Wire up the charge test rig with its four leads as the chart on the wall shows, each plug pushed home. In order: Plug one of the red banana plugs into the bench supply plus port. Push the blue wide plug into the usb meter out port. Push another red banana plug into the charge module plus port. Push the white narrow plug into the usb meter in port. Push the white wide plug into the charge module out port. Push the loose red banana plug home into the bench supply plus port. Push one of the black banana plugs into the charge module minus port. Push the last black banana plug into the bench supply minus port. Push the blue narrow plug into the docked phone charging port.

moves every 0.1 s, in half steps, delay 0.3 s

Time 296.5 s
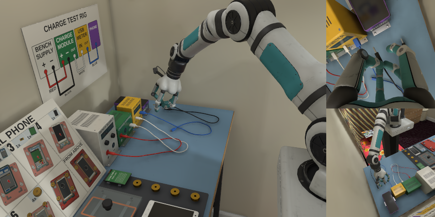C530 R496648510466594507592535481000t500499627i533489650m509509632r492507633l466489650e561540421

Ri493502498l506502499
Ri494502499l506502499
Ri494502499l506502499
Ri496502499
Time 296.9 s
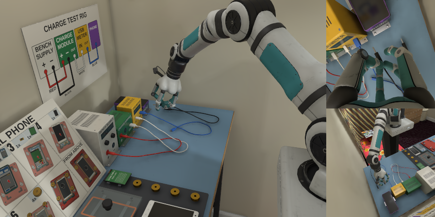C530 R496648510466594507592535481000t500499627i525491649m509509632r492507633l474491648e561540421

Rl503501499
hold
hold
hold
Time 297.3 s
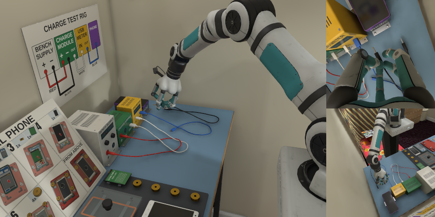C530 R496648510466594507592535481000t500499627i519494647m509509632r492507633l481494647e561540421

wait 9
R504488481
R506474465499500502500
R508458449501504506500
R510452436501508508500
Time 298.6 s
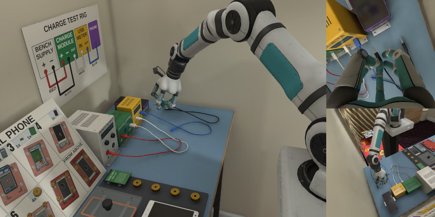C530 R496648510466594507592534481000t500499627i518494647m509509632r492507633l482494647e561540421

R506454422503508510500
R499464414503508510500
R486486412502506507500
R473510413499504504500
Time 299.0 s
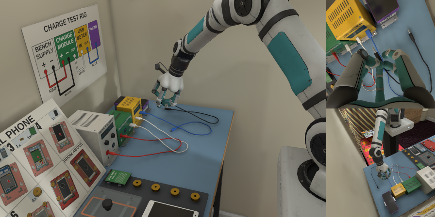C530 R497639499462592509589539478000t500499627i518494647m509509632r492507633l482494647e564528413

R462534420499502504500
R458546429
R453552435
R450554443500498500500
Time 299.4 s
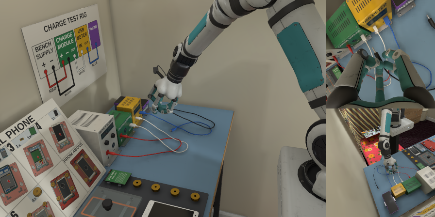C530 R491637480459590513586543474000t500499627i518494647m509509632r492507633l482494647e565517401

R451550461499494502500
R456542482499492502500
R467530498
R476520505500496500500
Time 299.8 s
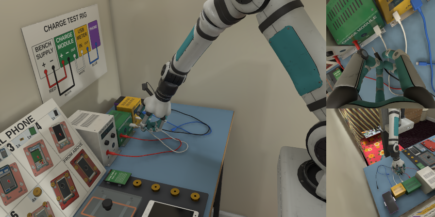C530 R480649468458590512587543475000t500499627i518494647m509509632r492507633l482494647e558519399

R489510502
R498504499
R504502498500500503500
hold
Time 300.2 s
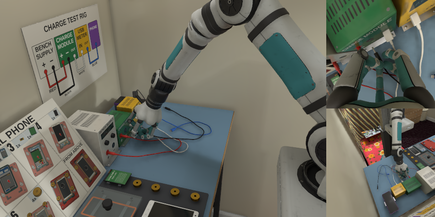C530 R472654468458590510588543478000t500499627i518494647m509509632r492507633l482494647e552524402

hold
R504500498
hold
hold
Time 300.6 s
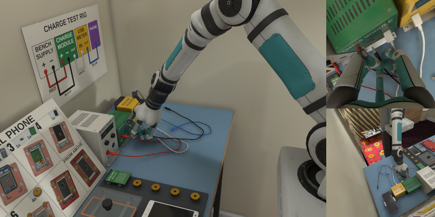C530 R472655467457590511587544479000t500499627i518494647m509509632r492507633l483495647e552525402

hold
R499502502500504500500
R495502504500506500500
R493502502500504500500
R494500501
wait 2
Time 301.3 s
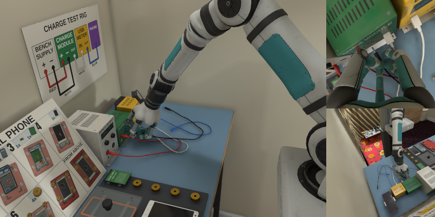C530 R471655468458590512587544477000t500499627i518494647m509509632r492507633l483495647e551525402

R504502498
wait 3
R504502498
R506504499
hold
R504502498
hold
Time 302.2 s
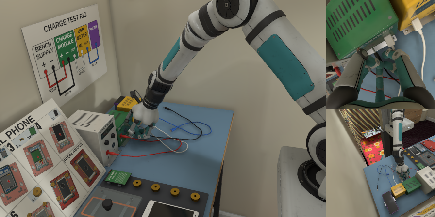C530 R470655469458590512587544476000t500499627i518494647m509509632r492507633l483495646e551526402

hold
hold
hold
hold
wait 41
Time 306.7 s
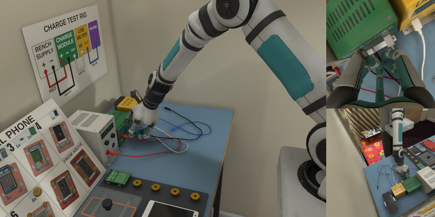C530 R470655469458590512587544476000t500499627i518494647m509509632r492507633l483495647e551526403

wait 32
R501502498
R500502500
R498502499
R498502499l500498501
R498502499l499496501
R498502499l498496502
Rl496497501
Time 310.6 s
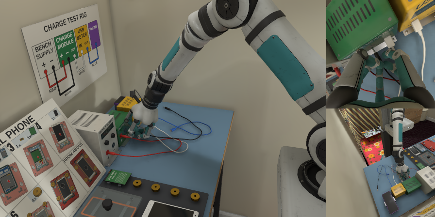C530 R469655469458590512587544476000t500499627i518494647m509509632r492507633l483496646e550526403

Rr508494493l495499501
Rl495502501
Rm495496495l495504501
Rl496505501
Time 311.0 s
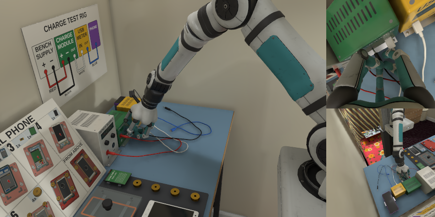C530 R469655469458590512587544476000t500499627i518494647m509509632r492507633l483492647e550527403

R500502497l497506500
Rl498506500
Rl499505500
Rl500503500
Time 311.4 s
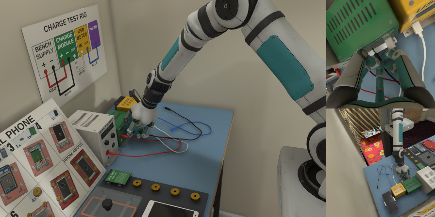C530 R469654469458590512587544476000t500499626i518494647m509509632r491507633l482494647e550527403

Rl500501501
Rl500498501
Rl500496501
Rl500494501
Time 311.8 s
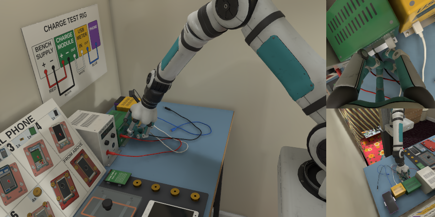C530 R469654469458590512587544476000t500499626i518494647m509509632r492507633l483497646e550527403

Rl499494501
Rl497496500
Ri499500500l496500500
Rl495504500
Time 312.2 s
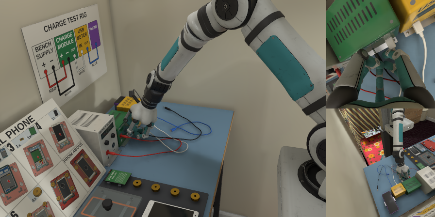C530 R469655469458590512587544476000t500499626i518494647m509509632r492507633l484492647e550527403

Rl496505500
Rl497506500
Rl498506501
Rl500506500
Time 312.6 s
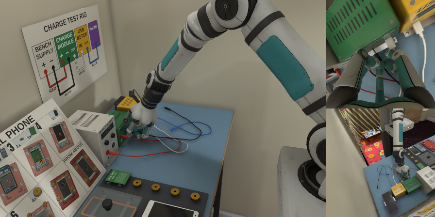C530 R469655469458590512587544476000t500499626i517495647m509509632r492507633l482492646e550527403

Rm495496496l502506500
Rl503504500
Rl502501500
Rl500496501
Rl497492501
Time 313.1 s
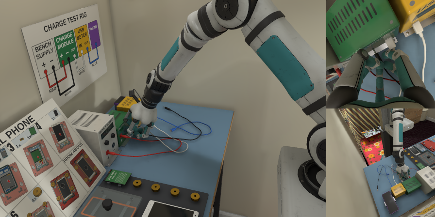C530 R469654469458590512587544476000t500499626i517495647m509509632r492507633l483497646e550527403

hold
Rl498493500
Rl496497500
Rl496500500
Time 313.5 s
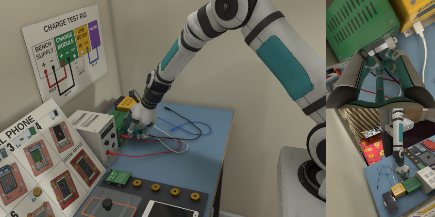C530 R469655469458590512587544476000t500499626i517495647m509509632r492507633l485495646e550527403

Rl495505501
Rl496505502
Rl500507501
Rl502507500
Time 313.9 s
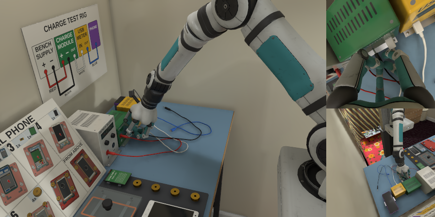C530 R469655469458590512587544476000t500499626i517495647m509509632r492507633l483491646e550527403

Rl502507500
hold
Rl499500500
Rl497495501
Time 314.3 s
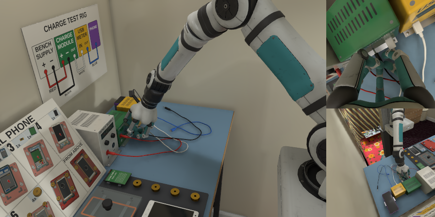C530 R469654469458590512587544476000t500499626i517495647m509509632r492507633l484497646e550527403

Rl498493500
Rl498493500
Rl498493500
Rl496495501
Rl495499502
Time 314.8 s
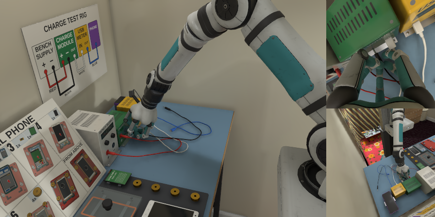C530 R469655469458590512587544476000t500499626i517495647m509509632r492507633l484496646e550527403

Rl495504502
Rl498506501
Rl500507501
Rl502507500
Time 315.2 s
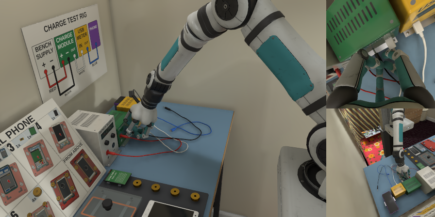C530 R469655469458590512587544476000t500499626i517495647m509509632r492507633l483490646e550527403

Rl502507500
Rl501505499
Rl499501500
R505502496l497496500
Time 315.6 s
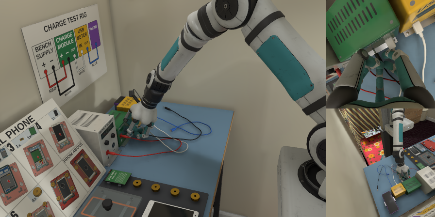C530 R469654469458590512587544476000t500499626i517495647m509509632r492507633l483495647e550527403

R508502496l498493500
R511500496500502500500l498493500
R509498494499504502500l497492501
R505496496500504503500l497496501
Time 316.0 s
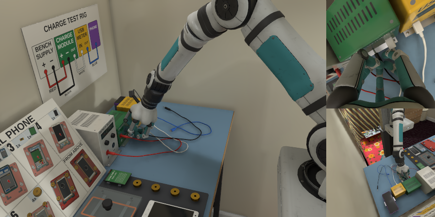C530 R469655469458590512587544476000t500499627i517495647m509509632r492507633l485499646e550527403

R504496498502504501500l499501501
Rl500504500
hold
hold
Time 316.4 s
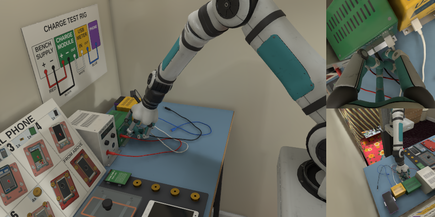C530 R469654469458590513586544474000t500499627i517495647m509508632r492507633l482490646e551526402

hold
hold
hold
hold
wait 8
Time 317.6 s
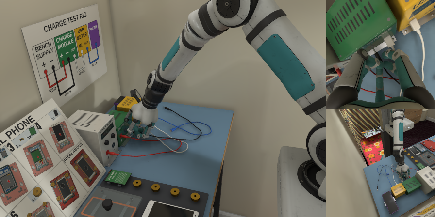C530 R469654469458590514586544473000t500499627i517495647m509508632r492507633l482494646e551525402

hold
hold
hold
hold
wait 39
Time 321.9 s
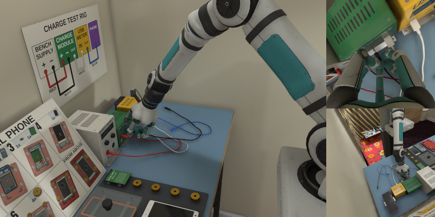C530 R469654469458590514586544473000t500499627i517495647m509508632r492506633l482494646e551525402

hold
hold
hold
hold
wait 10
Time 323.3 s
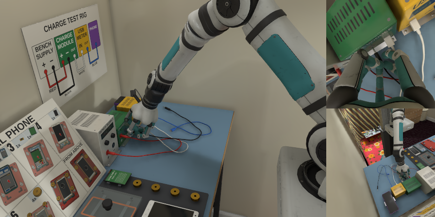C530 R469654469458590514586544473000t500499627i517495647m509508632r492506633l482494646e551525402

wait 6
R504500498499498502500
R501500498
R500502500
R500502500
R501500498
R501500498
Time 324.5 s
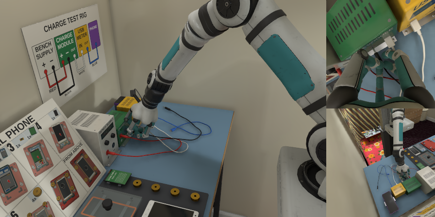C530 R469654469458590513586544473000t500499627i517495647m509508632r492506633l482494646e551526402

hold
hold
hold
hold
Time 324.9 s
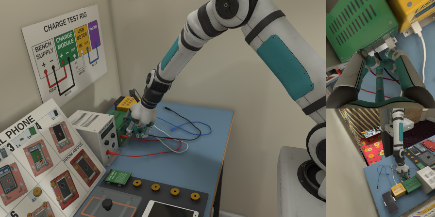C530 R468654469458590513586544473000t500499627i517495647m509508632r492506633l482494646e550526402

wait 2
R502502497500500503500
R498504496502500507500
R498504496503500510500
R500504497503502510500l500500501
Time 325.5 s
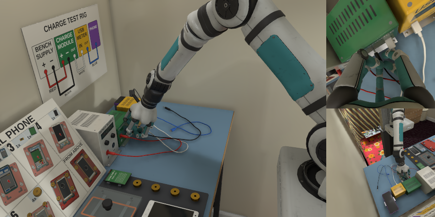C530 R468654469458590513586544473000t500499627i517495647m509508632r492506633l482494646e550526402

hold
R501502498
Rl497499502
Rl496498502
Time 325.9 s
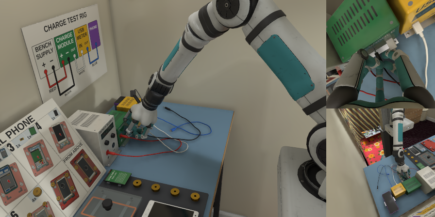C530 R468654469453587515583549474000t500499627i517495647m509508632r492507633l484495646e550526402

Rl494497502
Rl494496502
hold
Rl494495502
hold
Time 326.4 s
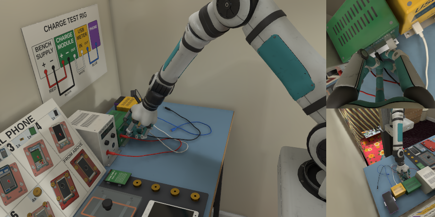C530 R468654469453587515583550473000t500499627i517495647m509508632r492507633l484495647e550526402

Rl495494502
Rl494494503
hold
Rl494497503
Rl494500503
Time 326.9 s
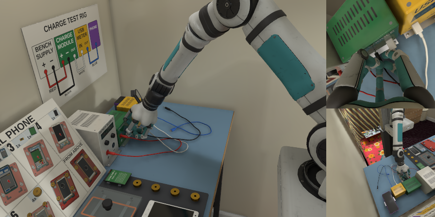C530 R468654469453587515583550474000t500499627i517495647m509508632r492507633l483494646e551526402

Rl494505502
Rl495505501
Rr505496496l496505500
Rl497506500
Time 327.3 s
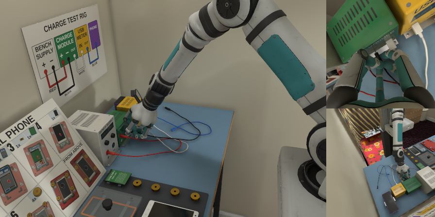C530 R467654470453587515583550473000t500499627i517495647m509508632r492507633l483491647e551526402

Rl496506500
hold
Rl496501501
R501504496500498503500l496497502
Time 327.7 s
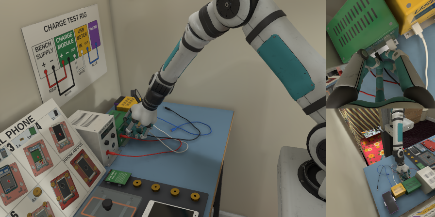C530 R467654470453587515582550473000t500499627i517495647m509509632r491507633l483495646e550526402

R500502497501500508500l496494503
R500502497503500512500l495491504
R496500499505502516500r505496496l495488504
R494502498505502516500l495488503
